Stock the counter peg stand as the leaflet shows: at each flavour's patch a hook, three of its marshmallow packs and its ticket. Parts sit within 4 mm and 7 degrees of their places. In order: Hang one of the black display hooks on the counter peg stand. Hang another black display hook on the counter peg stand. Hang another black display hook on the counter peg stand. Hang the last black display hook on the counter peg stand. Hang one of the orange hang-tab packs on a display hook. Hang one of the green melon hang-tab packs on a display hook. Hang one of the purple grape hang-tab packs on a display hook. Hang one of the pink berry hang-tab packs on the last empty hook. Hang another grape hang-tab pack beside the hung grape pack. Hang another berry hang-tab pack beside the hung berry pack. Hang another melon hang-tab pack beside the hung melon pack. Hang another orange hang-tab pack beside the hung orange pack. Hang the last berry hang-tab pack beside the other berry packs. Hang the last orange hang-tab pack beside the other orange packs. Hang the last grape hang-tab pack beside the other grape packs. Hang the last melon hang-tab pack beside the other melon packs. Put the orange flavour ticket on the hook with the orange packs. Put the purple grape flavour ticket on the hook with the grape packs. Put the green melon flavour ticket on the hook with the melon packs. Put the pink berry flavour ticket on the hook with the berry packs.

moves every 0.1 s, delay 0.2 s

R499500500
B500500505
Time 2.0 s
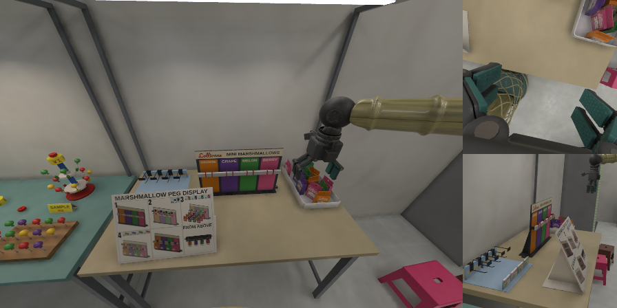C534 R574593357501600500600499501112e662519277

B500500518
B500500535
B500500550
R497500501 B500500560
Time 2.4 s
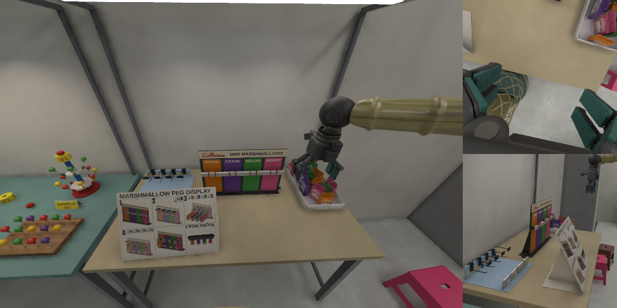C533 R573593357501600500600499501112e662519277

R497499501 B500500565
B500500564
B500500560
B500500548
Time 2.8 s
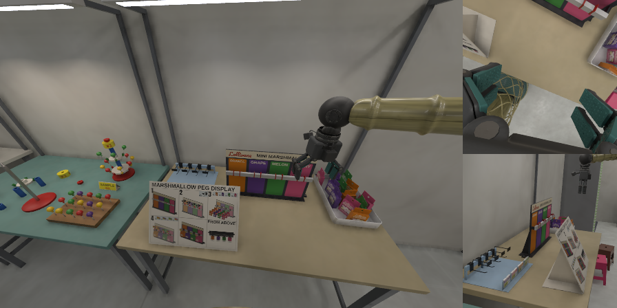C534 R573593357501600500600499501112e662519277

B500500534
R501500498 B500500516
B507500507
R502499498 B521500510
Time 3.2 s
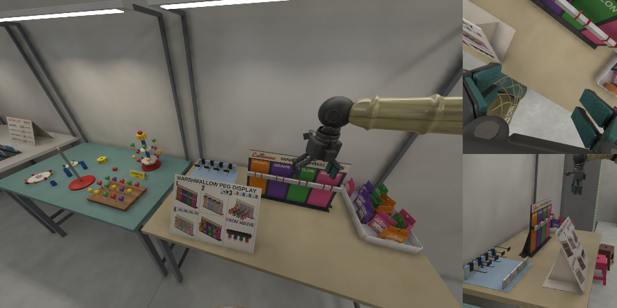C534 R573593357501600500600499501112e662519277

B536501518
B547501524
R497502504 B551501524
B546501522
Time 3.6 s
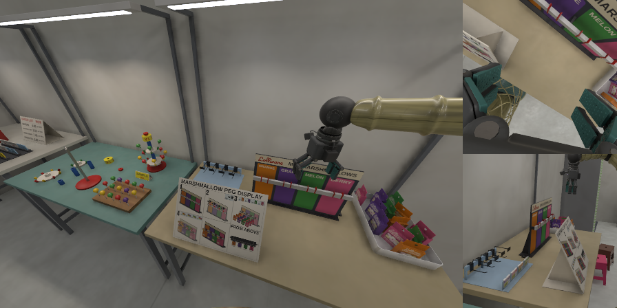C534 R574593357501600500600499501112e662519276

B536501519
R500498497 B522500511
hold
hold
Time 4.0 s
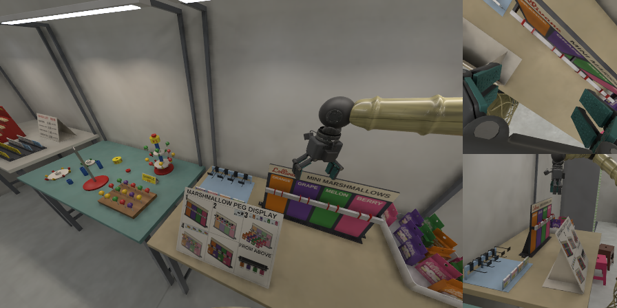C534 R574593356501600499600499501112e662519275

hold
hold
hold
hold
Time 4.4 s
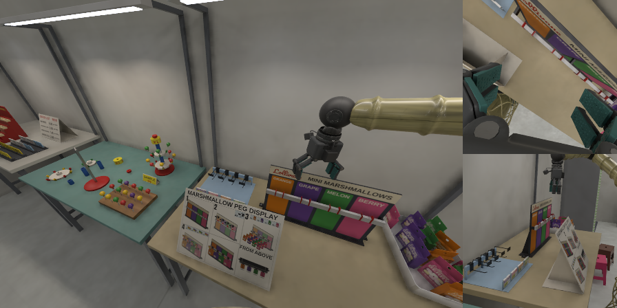C534 R574593357501600500600499501112e662519276

hold
hold
hold
hold
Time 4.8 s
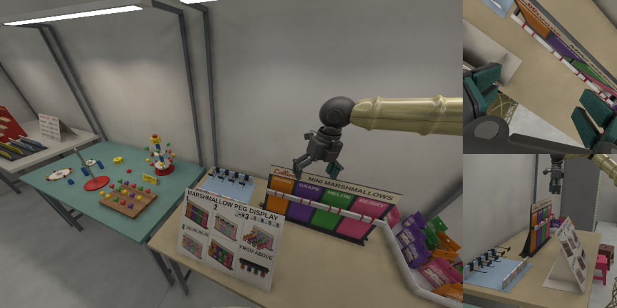C534 R574593357501600500600499501112e662519277

R495500510500501500500
R490500522500502500500
R483502535500503500500e477485530
R479502544500504500500e471485537
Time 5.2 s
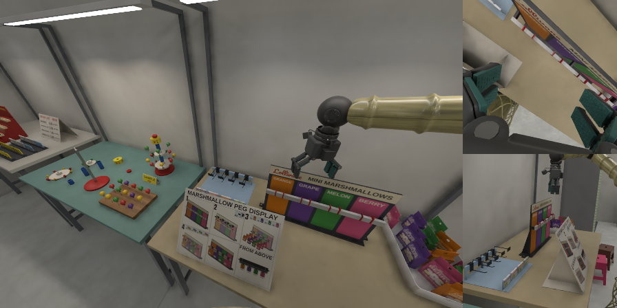C534 R572593361501600500600499500112e659516281

R479503548500505500500e468487540
R478504549501505500500e467490539
R477504549501505500500e466493539
R477506549501505500460e466496538
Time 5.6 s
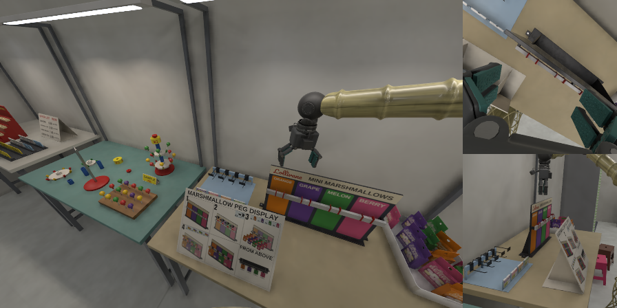C534 R563594381501600499600499493112e645510297

R477508548501505500460e466499537
R477511547501505500460e466503537
R476517544501505501460e467507536
R476524541501505501469e468510535
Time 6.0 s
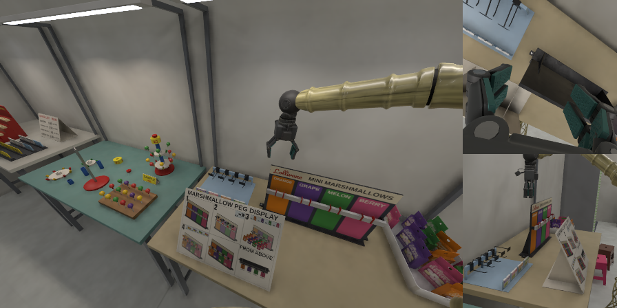C534 R552598402501600499599499485071e629510315

R476530535501505500500e470514533
R475536530501505500500e471516531
R475540525501505500500e472518529
R475541523501504500500e473520528
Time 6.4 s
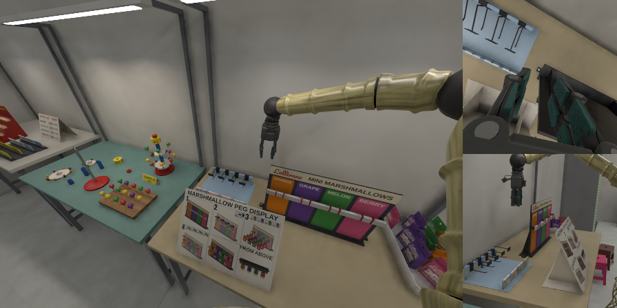C534 R542611418500600498598499478040e615516330

R476542521501504500500e473521526
R476544520502505500500e472523525
R476545519501505500500e473525524
R477544518501505500500e473526523
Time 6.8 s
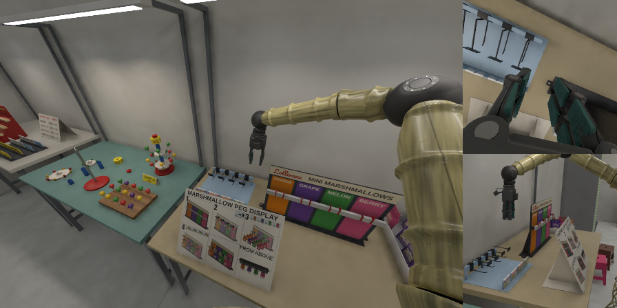C534 R531630427500600499596499471040e603525342

R480543516501505500500e475525520
R484539512501504500500e480524516
R490530508501503501500
R495520504
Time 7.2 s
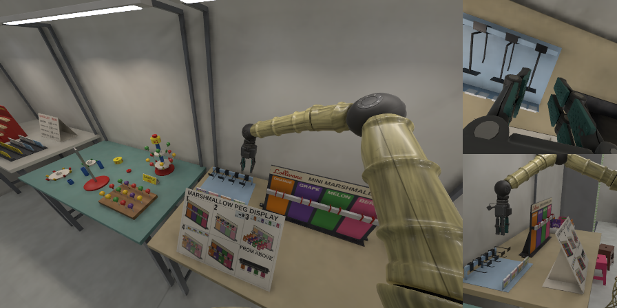C534 R522648434500600499594499465040e592537351

R499509502501501500500
hold
R499499500
hold
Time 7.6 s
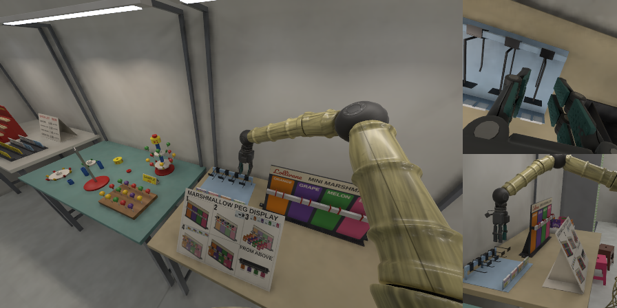C534 R520654435500600500593500463040e589540352

R500501500500500500484
R502509503
R503518507
R503523508
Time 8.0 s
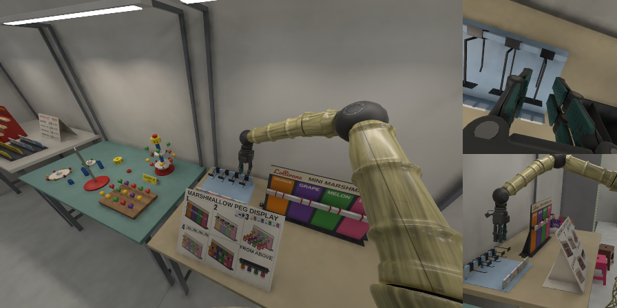C534 R521655436500600500593500463024e589541353

R502523506e498517505
R501520503e499515504
R501515501e500510502
R500508500
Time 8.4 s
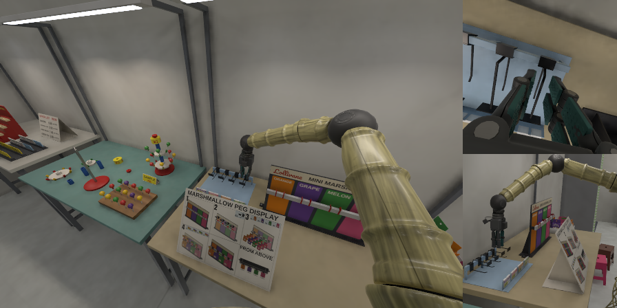C534 R522665438500600499593500463024e588548355

hold
hold
R500499500500500500476
hold
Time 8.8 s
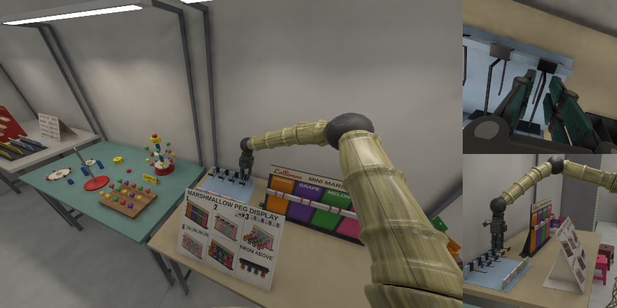C534 R522667438500600500593500463024e587549356

hold
hold
R500498499
R500491499
R500482499
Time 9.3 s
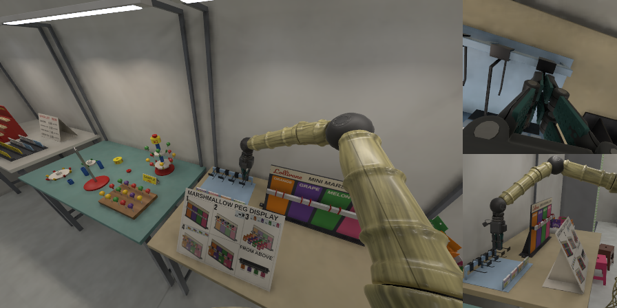C534 R522667438500600500593500463003e587549356

R500476498
R501474496
R504466492e512479490
R507457487e518474486
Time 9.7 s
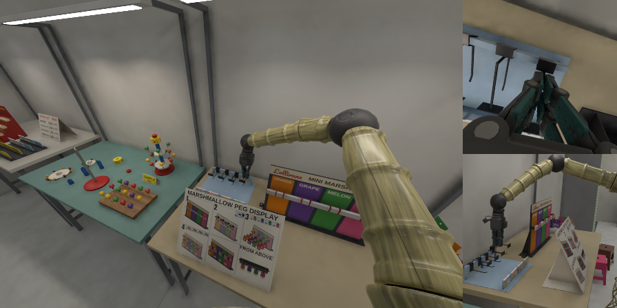C534 R522659438500600500593500463003e589543354

R510450483e520468482
R510449480e520467480
R510450479e520469478
R510451479e520471477
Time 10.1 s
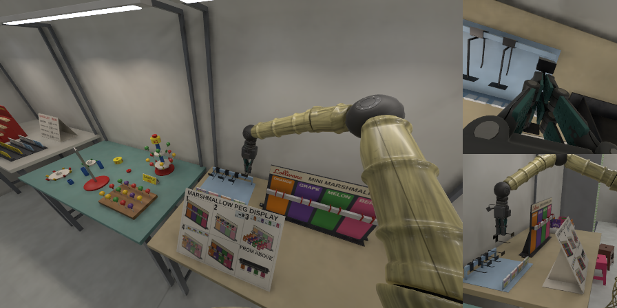C534 R525641432500600500593500463003e597530346

R512451479e520472477
R512450479e519472476
R513451477e520474474
R514453475e521476472
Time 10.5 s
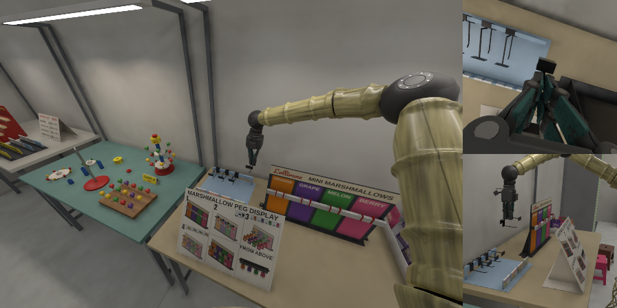C534 R530619423500600500593500463003e606517336

R516456472e523478470
R519459470
R521463467499500501500
R524467464e531487465
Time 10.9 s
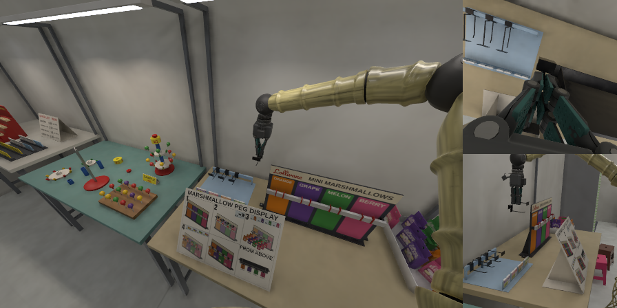C534 R537599412500600501593500463003e616507323

R527475461e533492465
R529482459e534495463
R530489458e535500463
R532495457e537505462
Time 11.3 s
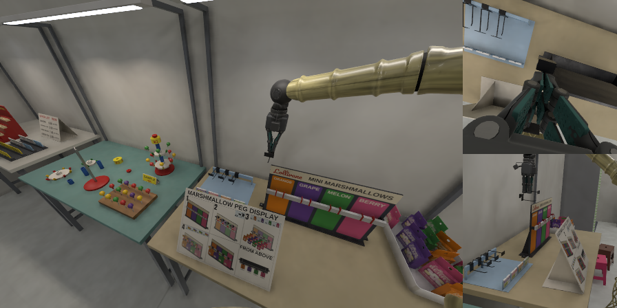C534 R548587396499600500593501463003e631503306

R534501457e537509462
R535506458e538514462
R536508461e537519462
R538510463e537524462
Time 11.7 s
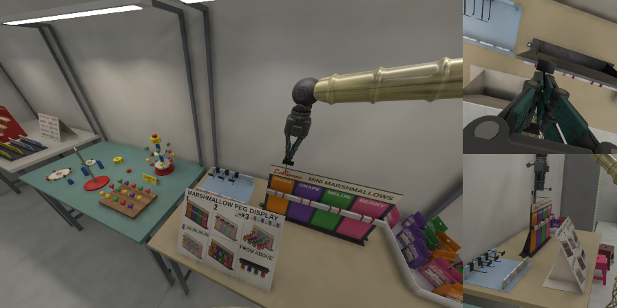C534 R563585378499600500593501463003e648507289

R540512465e536529462
R541513467e535533462
R543515470e534539462
R544517473e532544463
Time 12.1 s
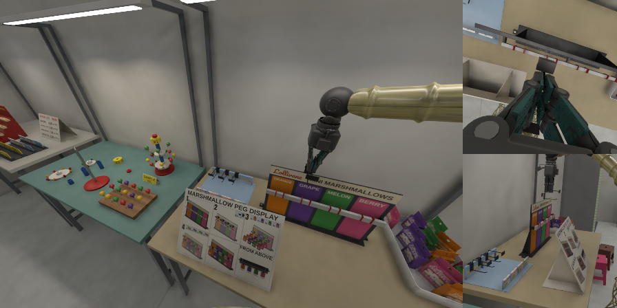C534 R580589362499600500593501463003e664519272

R545518475e530550464
R545519477e528557465
R545520480e524562468
R544520482e520568471
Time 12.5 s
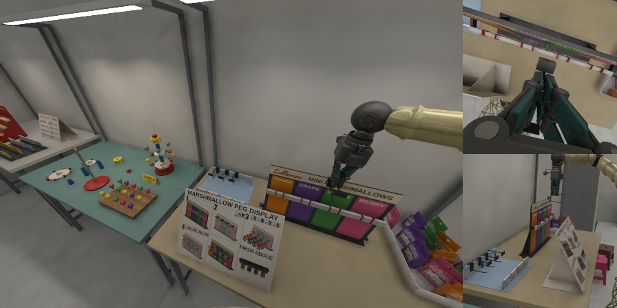C534 R599596350499600500593501463003e678542255

R542520484499500499500
R539521485
R538522487e505570481
R536522489499500499500e501556479
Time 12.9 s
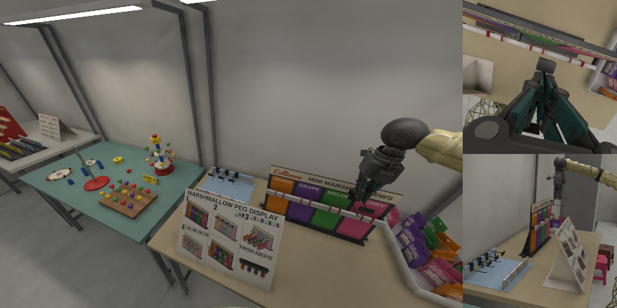C534 R618605343498600500593502463003e685574243

R532522490e499537479
R522517494e499519484
R512511497e499507492
hold
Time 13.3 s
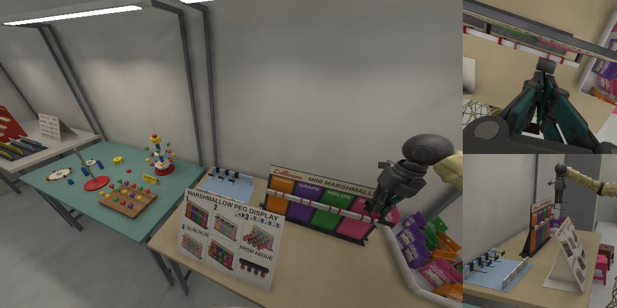C534 R632614338498600499593501463003e685592235

R500501500
hold
hold
hold
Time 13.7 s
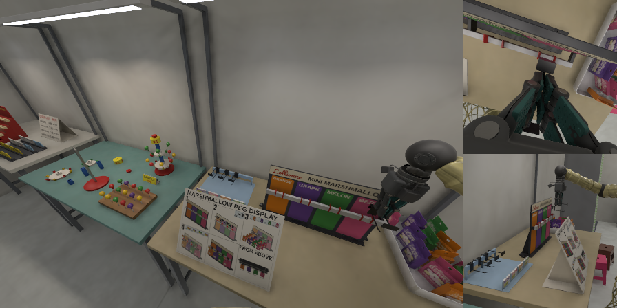C534 R634616338499600499593501463003e685592234

R501509500
R502518500500500499500e500498495
R501520500
R500517501500501499500
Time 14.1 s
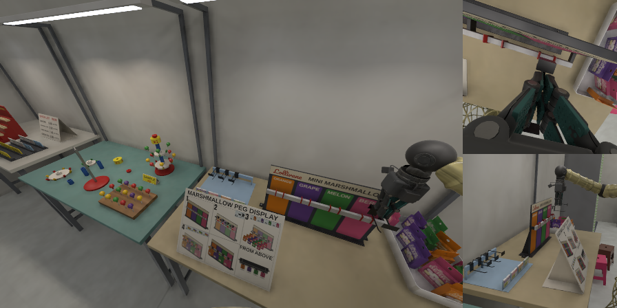C534 R635619338499600499593500463003e685593233

R501513502500501499500
R501513502
R500514502
R500514501
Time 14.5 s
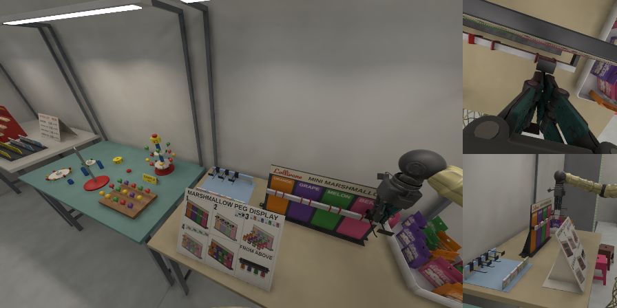C534 R636626339501600499593499462003e685592232

R499513500
R499512500
R500507500
hold
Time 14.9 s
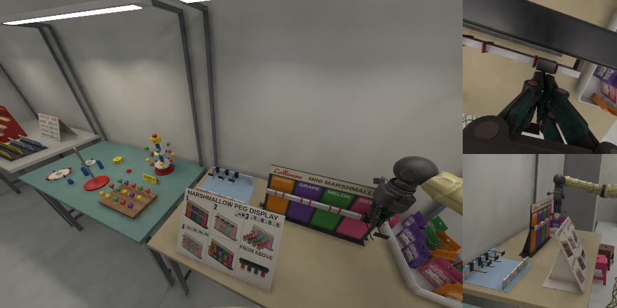C534 R636632339501600499593499462003e685593231

hold
R499501500500500500518
hold
hold
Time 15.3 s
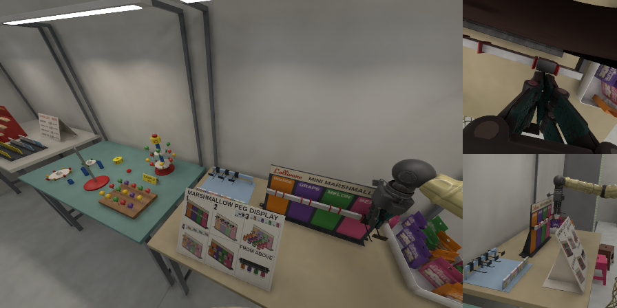C534 R636633339501600499593499462004e685594231

hold
R499494500
R500486500
R498480501
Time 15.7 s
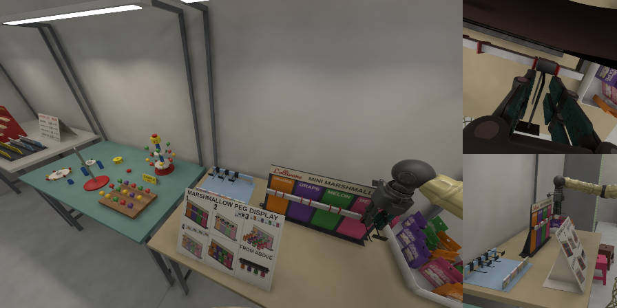C534 R636633339500600499593499462024e685593231

R494479502
R485475506
R473468511
R463464516
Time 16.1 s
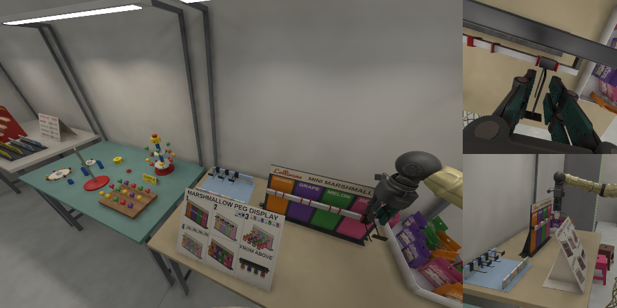C534 R633623340500600499593499462024e685589235

R459466517
R457468519
R456470522
R457473527500500501516
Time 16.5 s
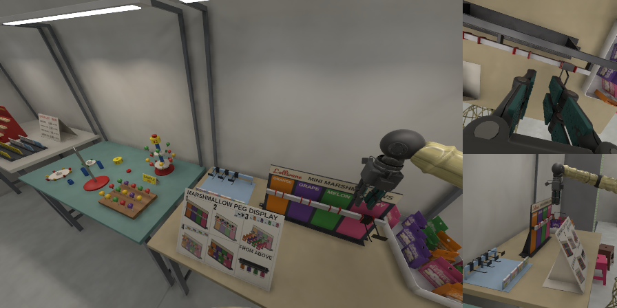C534 R616609348501600499593499462024e684567250

R459477532
R462482537
R464486540
R466489543
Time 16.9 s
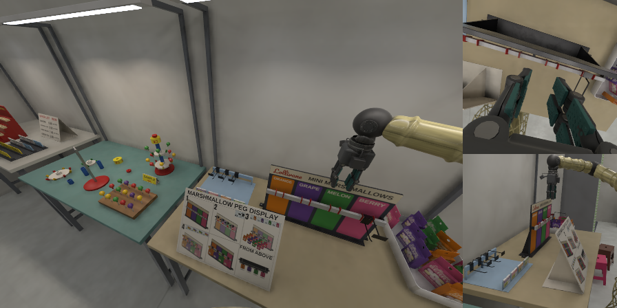C534 R599599361501600498593499462040e675544269

R469492546
R470496548e468475546
R471500549e468482545
R471504548e468487543
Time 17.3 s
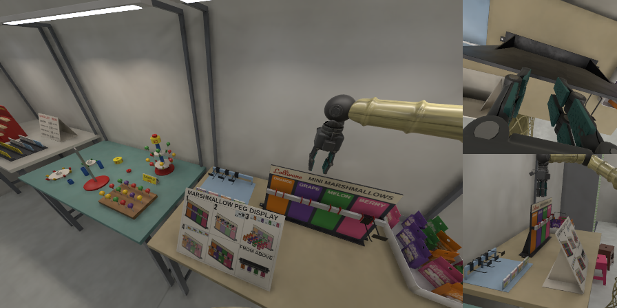C534 R584596381500600498593499462040e661528289

R469507547e466491543
R466512543502499500500e466495542
R464517541e465498541
R464520538e465502539
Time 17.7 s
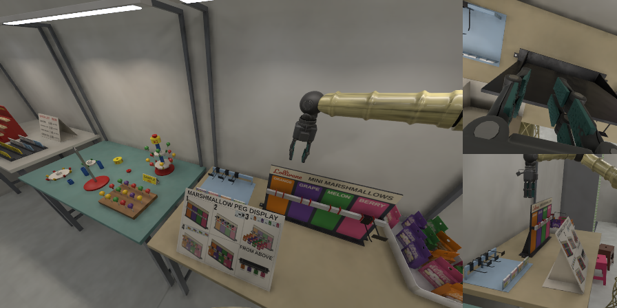C534 R571599400500600498593499463040e646524308

R464524535e465506538
R463527533e465509537
R462529531e464510535
R461531528e464513533
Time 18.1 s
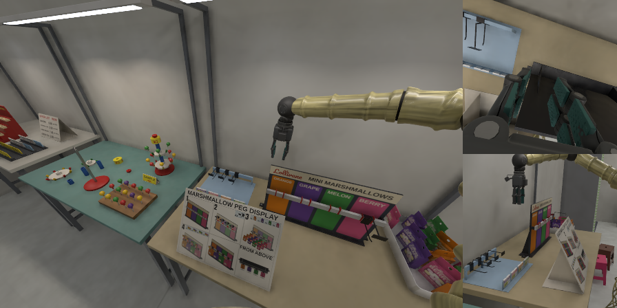C534 R555609415500600498593499463040e630526325

R461532526e465515531
R462533524e465516529
R462534523e464519528
R462535522e463521527
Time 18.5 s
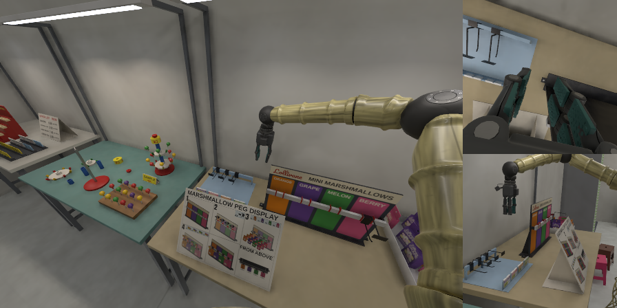C534 R537623427500600499593499463040e614532339

R462535522e463522525
R463536522e463524523
R463537522e462528522
R465537521e463528519
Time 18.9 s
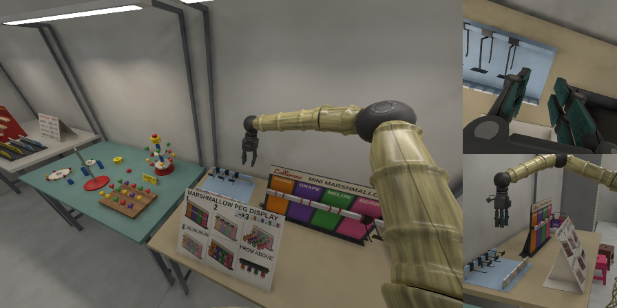C534 R521638436500600499593499463040e597541351

R469537519e464528517
R476532515e472524512
R485524510e481518508
R493514505e492510503
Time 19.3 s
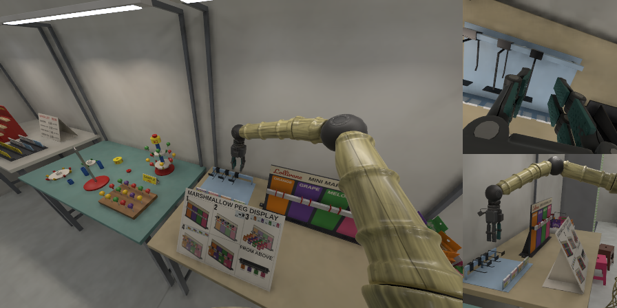C534 R507653443500600498593499464040e581553358

hold
R500501500
hold
hold
